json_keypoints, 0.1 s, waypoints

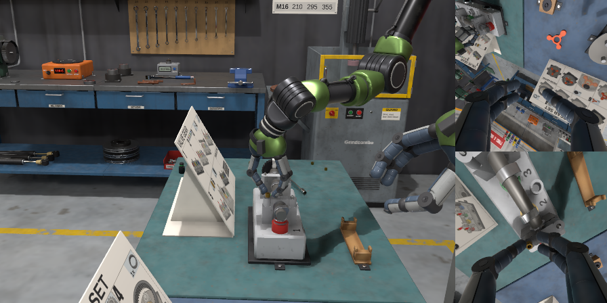R 540 132 163, -9 4 -100, -89 44 10, 16, tips 0 -16 145, 12 17 147, -12 17 147. L 408 574 357, 62 -33 -72, -1 91 -42, 36, tips 0 27 145, 12 -26 146, -12 -26 146. Base. Camera 602 1116 585, 4 -95 -32, -100 -5 1
{"right": {"points": [550.9, 127.4, 282.4, 556.6, 124.3, 161.2, 524.3, 140.0, 164.7], "thumb": [0.0, -16.1, 144.8], "index": [11.5, 16.7, 146.7], "middle": [-11.5, 17.5, 146.8]}, "left": {"points": [334.5, 612.9, 443.3, 408.2, 598.8, 345.7, 408.6, 548.3, 369.1], "thumb": [0.0, 26.8, 145.3], "index": [11.5, -25.8, 146.5], "middle": [-11.5, -26.2, 146.1]}, "base": [0.0, 0.0, 0.000]}

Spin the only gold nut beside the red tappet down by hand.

{"right": {"points": [548.5, 152.3, 282.4, 556.3, 154.5, 161.2, 519.4, 146.1, 164.6], "thumb": [0.0, -17.6, 144.9], "index": [11.5, 16.8, 146.6], "middle": [-11.5, 17.1, 146.9]}, "left": {"points": [335.1, 612.9, 443.4, 408.6, 598.5, 345.6, 408.9, 548.3, 368.9], "thumb": [0.0, 26.2, 144.5], "index": [11.5, -26.1, 146.9], "middle": [-11.5, -26.3, 146.1]}, "base": [0.2, -0.3, 0.000]}
